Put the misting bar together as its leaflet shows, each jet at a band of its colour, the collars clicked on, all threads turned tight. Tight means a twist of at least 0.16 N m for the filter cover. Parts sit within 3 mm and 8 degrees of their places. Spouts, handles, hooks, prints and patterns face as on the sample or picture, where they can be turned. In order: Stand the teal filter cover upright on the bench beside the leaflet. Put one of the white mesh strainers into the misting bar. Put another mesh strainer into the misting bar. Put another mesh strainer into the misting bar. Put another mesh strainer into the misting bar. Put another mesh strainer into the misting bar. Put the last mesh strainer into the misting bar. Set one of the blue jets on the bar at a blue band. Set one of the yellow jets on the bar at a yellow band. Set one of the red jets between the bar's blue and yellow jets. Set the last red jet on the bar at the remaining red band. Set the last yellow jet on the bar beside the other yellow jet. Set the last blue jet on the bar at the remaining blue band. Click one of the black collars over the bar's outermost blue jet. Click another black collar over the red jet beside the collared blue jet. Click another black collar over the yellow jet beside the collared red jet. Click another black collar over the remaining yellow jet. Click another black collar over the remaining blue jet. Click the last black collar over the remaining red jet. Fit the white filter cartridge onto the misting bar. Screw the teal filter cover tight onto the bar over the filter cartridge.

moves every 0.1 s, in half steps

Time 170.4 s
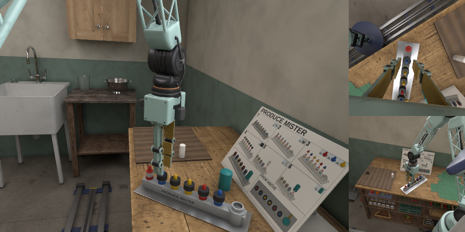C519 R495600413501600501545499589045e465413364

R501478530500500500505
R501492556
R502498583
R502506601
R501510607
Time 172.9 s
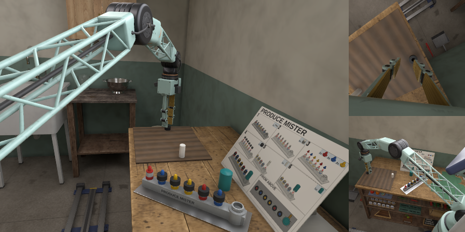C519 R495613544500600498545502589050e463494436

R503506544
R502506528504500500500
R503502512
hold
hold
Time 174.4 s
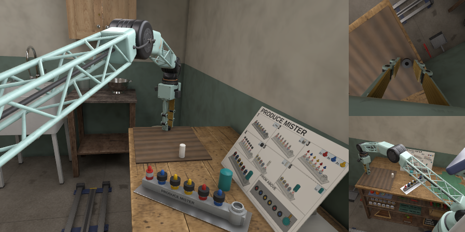C519 R495620549500600500545500589050e464505440

hold
R502500501
hold
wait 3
R500502500500500500490
hold
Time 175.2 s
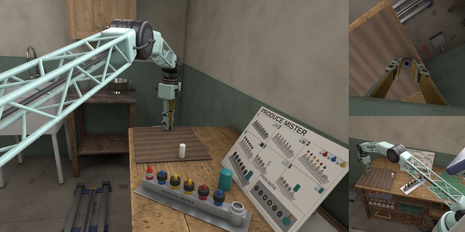C519 R496620549500600500545500589034e464506440

hold
hold
hold
R499494497
R498486490
R496478467
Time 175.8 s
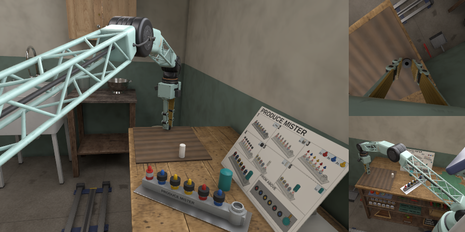C519 R495618548500600500545500589034e464503439

R494476444
R493474419
R491472404
R489472395
R488472392
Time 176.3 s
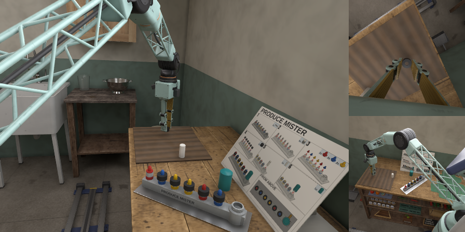C519 R493612525501600503545497589034e462472426

R488476392
R488478392
R488478392
R488478392
R488478392
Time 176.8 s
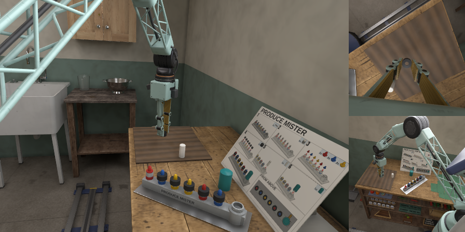C519 R491606495501600503545497589034e461448409

R489480390
R489480390
R488482392
R488484392
R491484391
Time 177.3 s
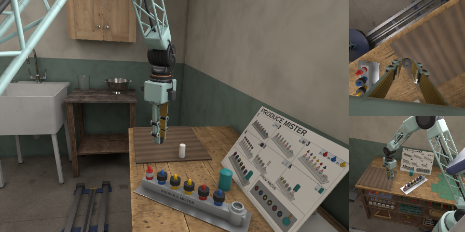C519 R488602466501600502545498589034e459430392

R491484391
R488486392
R488488392
R490488393
R490492397
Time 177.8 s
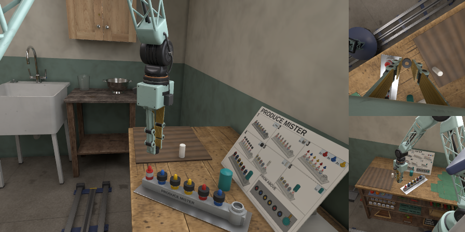C519 R485598437501600502545498589034e458417375

R491496404
R493500419
R493504437
R496506458
R501506476
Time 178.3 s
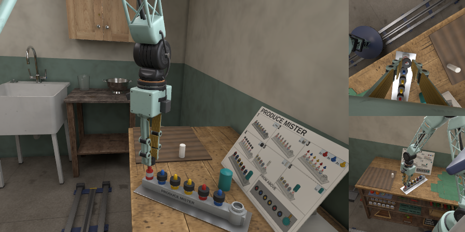C519 R483598419500600501545499589034e457411365

R501504489
hold
hold
hold
R499508502
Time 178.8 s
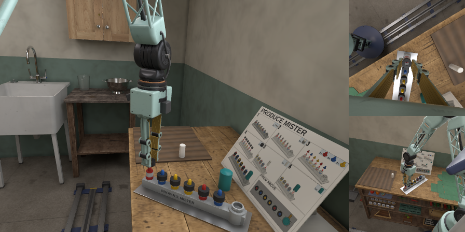C519 R484599418500600500545500590034e458412366

R499516502
R499528502
R500536500
R500538500
R500534500
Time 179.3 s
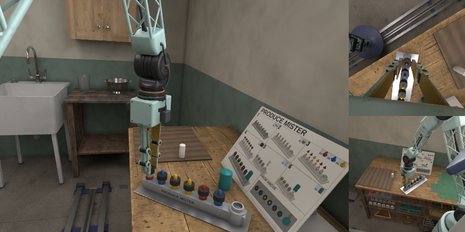C519 R483607418500600500545500590034e460416372

R500526500
R500518500
R500516500
R500516500
hold
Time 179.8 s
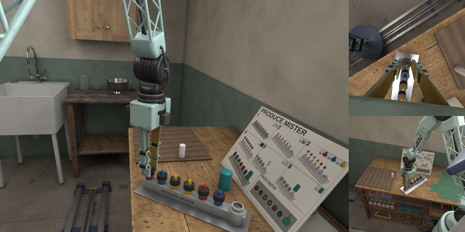C519 R483609418500600500545500589034e461417373

hold
R500506500
R500498500
R500496500
hold
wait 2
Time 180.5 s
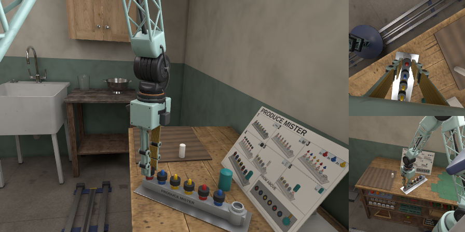C519 R483608418500600500545500590034e461417373

R500500500500500500510
hold
hold
hold
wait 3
R500490500
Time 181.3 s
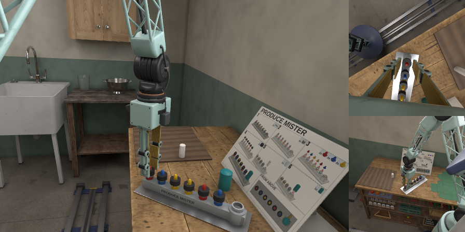C519 R483608418500600500545500590044e461417373

R500480500
R500478500
R502484501
R500492500
R501496498
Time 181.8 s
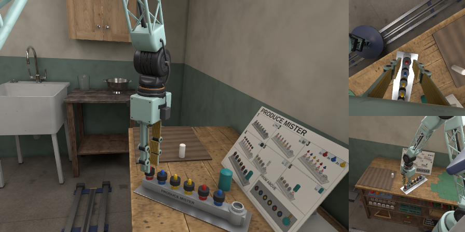C519 R483604418500600500545500590044e460414369

R500500500
R500500500500500500473
hold
R500498500
hold
hold
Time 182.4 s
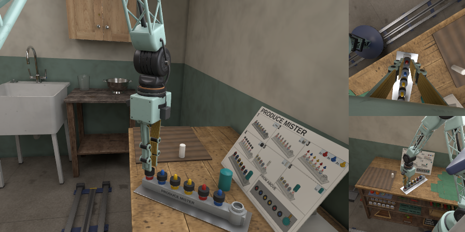C519 R483603418500600500545500590018e459414369

hold
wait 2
R500504500
R500510500
R500516500
R500520500
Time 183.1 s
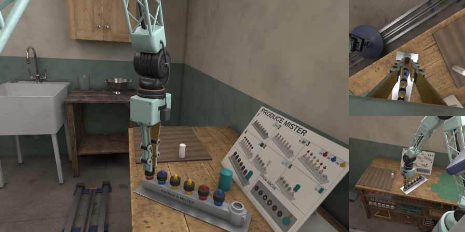C519 R483605418500600500545500590017e460415371

R500522500
R500524500
R500528500
R500530500
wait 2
R500518500500500500525
R500504500
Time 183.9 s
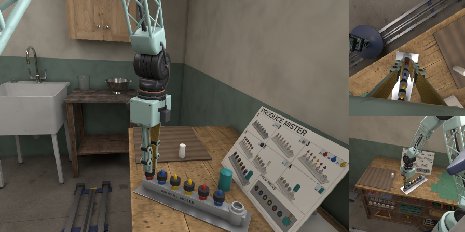C519 R483606418500600500545500590017e460416371

R501486503
R506468510
R518460531
R533468556
R545480577
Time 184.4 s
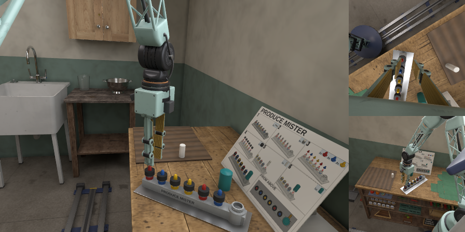C519 R487599425500600500545500590043e460414369

R552490590
R556500596
R556506599
R556510596
R554514595
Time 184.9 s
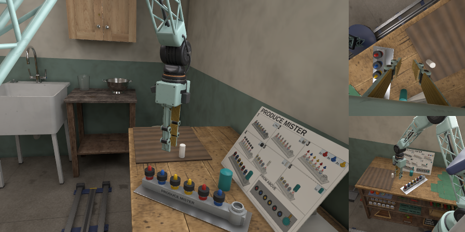C519 R501598449499600498545502590043e467425382

R552516590
R548516584
R542514569
R532514553
R522510537
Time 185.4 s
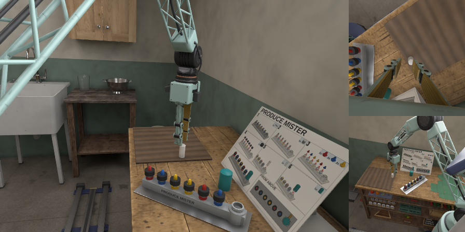C519 R512602469499600498544502590043e474437394

R514506522
R506504510
hold
hold
hold
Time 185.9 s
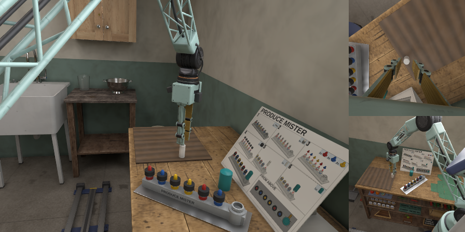C519 R514603473500600500545500590043e474439395

R501510498
R499524497
R499536497
R498538499
R500530500
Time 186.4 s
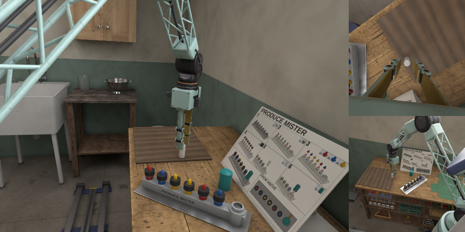C519 R514609472500600500545500590043e476442397

R500520500
R501508498
hold
hold
R499500502500500500479
